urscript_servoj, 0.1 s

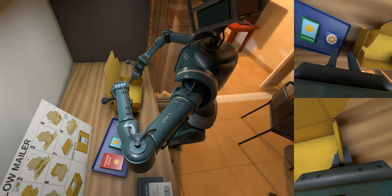R joints 76 30 -101 107 48 -65 68, 476 -49 35, 42 16 -89, 35 -94 0, 8. L joints 88 77 -97 130 86 -78 74, 338 278 116, 3 -10 -99, 36 -93 11, 30. Torso joints 407. Base. Camera 84 661 743, 22 -63 -74, -92 -39 6
servoj([1.3303, 0.5185, -1.7542, 1.8674, 0.8318, -1.1387, 1.1842]) # right
rq_move(236) # right
servoj([1.5398, 1.3473, -1.6905, 2.2750, 1.5034, -1.3603, 1.2947]) # left
rq_move(186) # left
set_torso([0.407])
set_base([0.000, 0.000, 0.0000])

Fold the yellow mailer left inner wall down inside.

servoj([1.3294, 0.5209, -1.7532, 1.8677, 0.8329, -1.1346, 1.1836]) # right
rq_move(245) # right
servoj([1.5402, 1.3382, -1.6868, 2.2739, 1.5058, -1.3569, 1.3008]) # left
set_base([0.000, 0.000, 0.0003])
